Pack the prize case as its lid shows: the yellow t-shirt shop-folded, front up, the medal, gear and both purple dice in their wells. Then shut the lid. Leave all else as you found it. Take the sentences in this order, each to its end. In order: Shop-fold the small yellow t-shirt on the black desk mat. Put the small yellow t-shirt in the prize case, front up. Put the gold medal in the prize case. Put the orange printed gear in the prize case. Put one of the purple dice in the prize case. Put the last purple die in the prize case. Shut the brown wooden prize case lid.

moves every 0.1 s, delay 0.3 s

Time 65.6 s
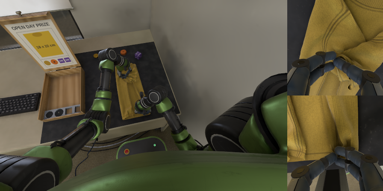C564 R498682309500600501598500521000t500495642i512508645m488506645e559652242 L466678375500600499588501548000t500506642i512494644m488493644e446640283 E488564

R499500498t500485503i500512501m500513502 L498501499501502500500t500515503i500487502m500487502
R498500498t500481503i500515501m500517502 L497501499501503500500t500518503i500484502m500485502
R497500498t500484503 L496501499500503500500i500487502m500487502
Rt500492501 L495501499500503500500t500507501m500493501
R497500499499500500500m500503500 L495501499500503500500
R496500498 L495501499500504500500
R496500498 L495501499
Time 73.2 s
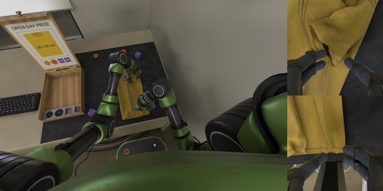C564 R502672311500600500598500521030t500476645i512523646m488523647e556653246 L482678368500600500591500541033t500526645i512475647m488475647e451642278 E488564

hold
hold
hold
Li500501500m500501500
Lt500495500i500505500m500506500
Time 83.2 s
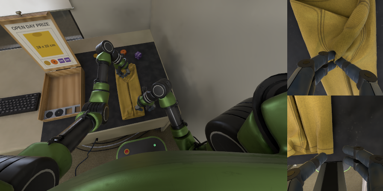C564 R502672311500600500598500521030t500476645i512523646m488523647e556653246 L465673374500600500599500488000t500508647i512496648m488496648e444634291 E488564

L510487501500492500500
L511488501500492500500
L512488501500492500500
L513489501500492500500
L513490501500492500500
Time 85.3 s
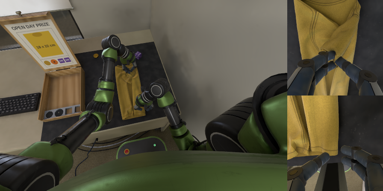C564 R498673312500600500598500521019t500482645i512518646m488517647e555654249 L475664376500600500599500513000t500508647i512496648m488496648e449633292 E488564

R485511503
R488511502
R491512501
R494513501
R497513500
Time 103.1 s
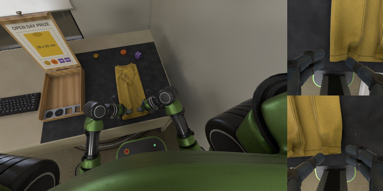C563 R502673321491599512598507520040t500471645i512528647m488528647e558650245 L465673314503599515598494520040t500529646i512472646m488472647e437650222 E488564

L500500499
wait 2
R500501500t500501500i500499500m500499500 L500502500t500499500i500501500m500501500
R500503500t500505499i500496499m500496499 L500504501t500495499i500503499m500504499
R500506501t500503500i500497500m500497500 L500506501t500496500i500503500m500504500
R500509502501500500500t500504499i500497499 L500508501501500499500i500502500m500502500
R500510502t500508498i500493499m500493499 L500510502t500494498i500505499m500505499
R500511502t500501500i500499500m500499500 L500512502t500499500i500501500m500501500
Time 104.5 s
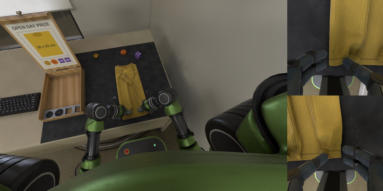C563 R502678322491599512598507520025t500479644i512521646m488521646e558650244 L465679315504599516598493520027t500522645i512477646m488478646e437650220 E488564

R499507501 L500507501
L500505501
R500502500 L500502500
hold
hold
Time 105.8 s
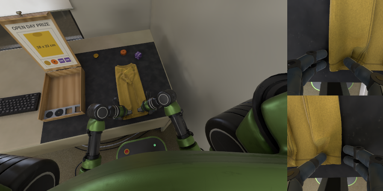C563 R502682323490599512598507520031t500475645i512523647m488523647e558649243 L465683315504599516598493520031t500524645i512477647m488476647e437650220 E488564

Rt500501500
R500503500
hold
hold
R500502500
hold
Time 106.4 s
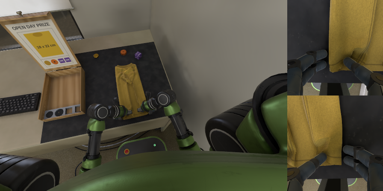C562 R502683323490599512598507520030t500476645i512523647m488523646e558649243 L465683316504599516598493520031t500524645i512477647m488476646e437650220 E488564

Lt500501501
Rm500501501
hold
L501502500
hold
Rt500500501
Lt500501500m500501500
L500502500
Rt500501500 Lt500498500i500502500m500503500
R499502500t500505499i500497500m500498500 L501502500t500496499
R498502500t500509497i500494499m500495499 L502502500t500492498i500505499m500505499
Rt500513495i500490497m500491497 L503502501t500487495i500509497m500510497
R497501499t500517493i500487496m500485496 L503502501t500483494i500513496m500515496
R497501499 L503501501i500511497
R497500499t500506498i500494499m500493499 L503500500t500494499m500507499
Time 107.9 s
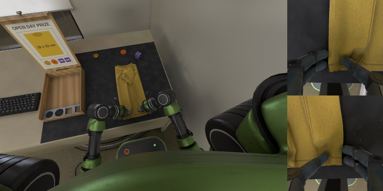C562 R501683323490599512598507520019t500483644i512518646m488521645e558650244 L466683316504599516598493520020t500517644i512481646m488479646e437650220 E488564

R497501499t500498502i500500501m500500501 L503500500t500501502i500501501m500501501
R497502499t500496504i500502502m500502502 L503501500t500503502i500499501m500500501
R497502499t500497503 L503501501t500501502i500500501
R497502499t500499502i500500501m500500501 L504501500t500500501i500501500m500501500
R497502499t500502500i500498500m500498500 L504501500t500498500i500502500m500502500
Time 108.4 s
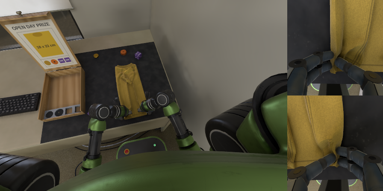C563 R500684323490599512598507520002t500492641i512511644m488511644e558650244 L467683316504599516598493520003t500509642i512489644m488488645e436650221 E488564

R497502499t500504499i500496499m500496499 Lt500496499i500504499m500504499
Rt500505498i500495499m500494499 L502502500t500495498i500506499m500506499
Rt500506497i500494498m500492498 Lt500494497i500507498m500508498
Rt500508497i500493498m500491498 Lt500492496i500508497m500509497
Rt500509496i500492497m500491497 L501501500t500491496i500509497m500510497
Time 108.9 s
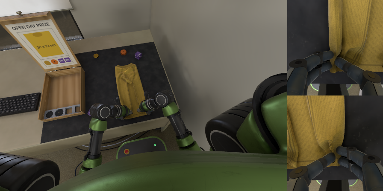C563 R502686316490599512598507521001t500493642i512510645m488512644e562652238 L471686309504599516598493521001t500507642i512489645m488488645e440652213 E488564

Ri500492497m500491497
Ri500491497 Lt500491496
Rm500491497 L500501500i500509497m500509497
Rt500509496 Lt500491496
hold
Rm500491497 Li500509496
Ri500491496 Lt500490496
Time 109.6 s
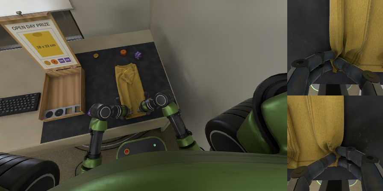C563 R502686316490599512598507521000t500495642i512509645m488509645e562652238 L471686309504599516597493521000t500506642i512492645m488491645e440652214 E488564

Lm500509497
hold
R499500500 L500499500
R499497500 L500497500499499500500m500510496
R499493501 L499493501i500510496
R500489502500501500500m500491497 L499490501t500490495
R500485503501501499500t500505498i500495498m500495498 L498486502500498500500t500495498i500506498m500506498
R500482503501502499500t500500501i500498500m500498500 L497483503500498500500t500499500i500503499m500503499
R500479505500502499500 L497480505499497500500
R500477506500502499500t500501500 L496477507499497501500t500498500
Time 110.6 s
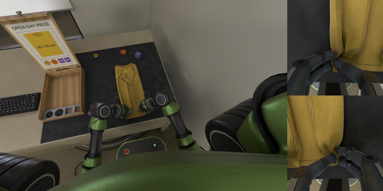C563 R499682323490599512598507519000t500495642i512508645m488508645e558650245 L468682317504599515598493521000t500506642i512492645m488491645e436650222 E488564

R500475509500503499500t500503499i500497499m500497499 L496475509499497501500
R499474511500503499500 L495474510499497501500t500497499
R499474513500504499500 L495474513500497501500
R498474516 L494474515500497500500m500504499
R497474517500504500500 L494474517500496500500
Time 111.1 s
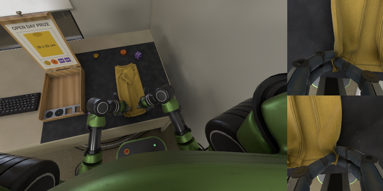C563 R499673326492599513599506516000t500494643i512508646m488509645e556651250 L466673319503599514597494525000t500507644i512492645m488491645e437652228 E488564

R497474519500503500500 L494474518
R497475519500504500500 L494476519500496501500
R496476520500504499500 L494477520500496501500
R496477521500504499500 L494477520500496501500
R495478522500504499500 L494478521500496501500
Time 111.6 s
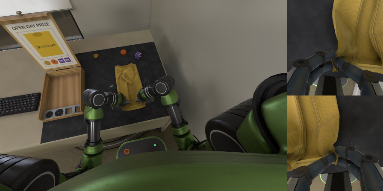C563 R498663333493599513599505512000t500494643i512508646m488509645e551653260 L464663326502599514595494529000t500506643i512492645m488491646e439653239 E488564

R495478523500504499500 L494478523500496501500
R495479523500504499500 L494479524500496501500
R494480524500505499500 L494480525500495501500
R494481525501505499500 L494481525500495501500
R493482525501505499500 L494483526500495501500
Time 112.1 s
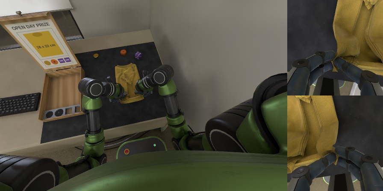C563 R496655340495599513600504507000t500494643i512508646m488509645e546653270 L462656333500599514594495534000t500506643i512492645m488491646e440653249 E488564

R493484526501504499500 L494484526500496501500
R493486526500503500500 L494486526
R494488526500502500500 L494488526500498500500
R494489526500502500500 L494489527500498500500
R494490527 L494490527
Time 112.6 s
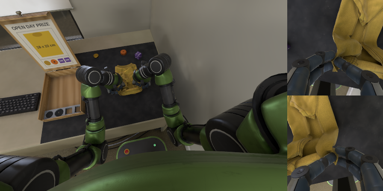C564 R496651346497599514600503502000t500494643i512508646m488509645e543653280 L462651338498599513591497541000t500506643i512492645m488491646e444653259 E488564

R494490527501502500500 L494491527500498500500
R494491527 L494492526
R494492525 L494493524501498500500
R495494522500501501500 L494494522
R495495519 L495495519
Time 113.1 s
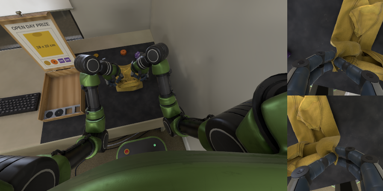C564 R494647356497599514600503499000t500494643i512508646m488509645e539650290 L460648349498599513590497543000t500506643i512492645m488491646e444650269 E488564

R496496516500501501500 L496496516
R497498512 L497497513
R498498509 L498498510
R499499506
R499499503
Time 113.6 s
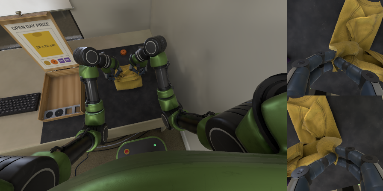C564 R492646364497599514600504498000t500494643i512508646m488509645e537648296 L458646356497599513590496544000t500506643i512492645m488491646e444648276 E488564

L500499500500499500500
hold
hold
hold
R500499501 L499500501
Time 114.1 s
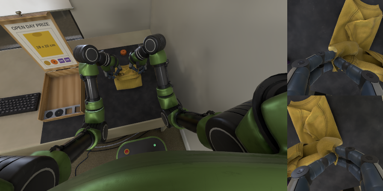C564 R492646365497599514600504498000t500494643i512508646m488509645e536647297 L457646358497599513589496545000t500506643i512492645m488491646e443647277 E488564

R499499503499500499500 L499500504499501500500
R499500506498500499500 L498500507498501499500
R498500509497499499500 L498500510497501499500
R498501512497499499500 L497500512497501499500
R497501515496499499500 L497501514496502499500
R496502518496499499500 L496501517496502499500
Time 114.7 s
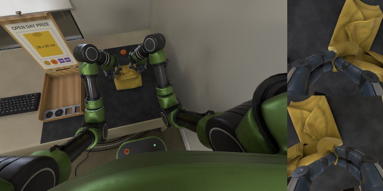C564 R491645367497599513600503498000t500494643i512508646m488509645e536646299 L457646359498599512590497544000t500506643i512492645m488491646e443646279 E488564

R496503520495498499500 L496503519495502499500
R495504521494498499500 L495504521494502499500
R495506522494498499500 L495505522494502499500
R495506522494498498500 L496505523494502499500
R495507522494498498500 L496506522494503499500
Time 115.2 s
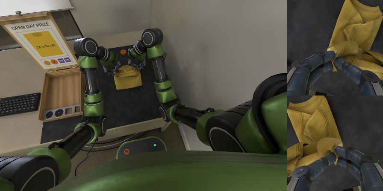C564 R490647373498600507600502500000t500494643i512508646m488509645e534643306 L456647366499600506590498543000t500506643i512492645m488491646e442642286 E488564

R495507521494498498500 L496507521494503499500
R496508521494498499500 L495508521494503499500
R496508521495498499500 L495508520495502499500
R496509520496498499500 L495509520496502499500
R496510520497498499500 L496510519
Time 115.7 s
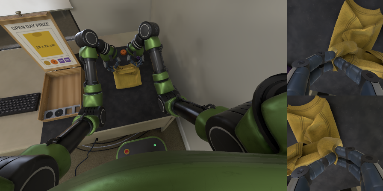C564 R488649381501600498600499503000t500494643i512508646m488509645e531637314 L454650374501600498592500540000t500506643i512492645m488491646e441636294 E488564

R496512519499498500500 L496511519499502500500
R496514518 L496514518500502500500
R496515518500498501500 L496515518
R496516517500498500500 L496517517501502500500
R496517517500498500500 L496518516
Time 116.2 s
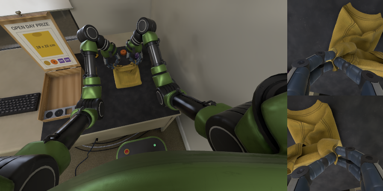C564 R486654389502600493600498505000t500494643i512508646m488509645e530632320 L452654382502600493593501537000t500506643i512492645m488491646e440631300 E488564

R496518516501498500500 L496518516501502500500
R496519515 L496519515500502500500
R496519514501498500500 L496519515501502500500
R497518514501498501500 L496518514501502500500
R497519513502498501500 L497519513502502500500
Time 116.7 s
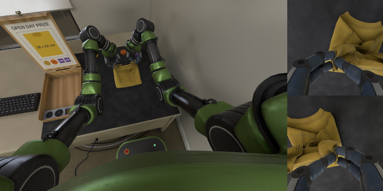C564 R485660395502600493600499508000t500494643i512508646m488509645e529629323 L451660388501600493594501535000t500506643i512492645m488491646e439629303 E488564

R498519512503498501500 L497519511503502500500
R497519511 L498519511504502501500
R498518510504498501500 L498518509
R498517508 L498517508503501501500
R499516507503499501500 L498516507503501501500
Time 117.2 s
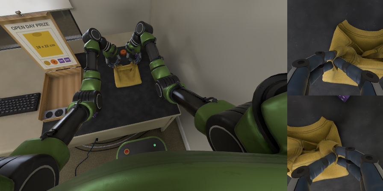C564 R484668401501600495599499510000t500494643i512508646m488509645e529626325 L449668394501600494595500532000t500506643i512492645m488491646e438626306 E488564

R499514505503499500500 L498514506503501500500
R499511504503499500500 L499512504503501500500
R499509503 L499509503
R499507502 L500506502
L500504501
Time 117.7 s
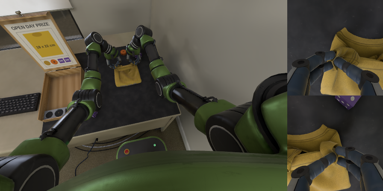C564 R483674405501600498599500512000t500494643i512508646m488509645e529625326 L449674397500600498595500531000t500506643i512492645m488491646e438625306 E488564

L500501500
hold
hold
hold
hold
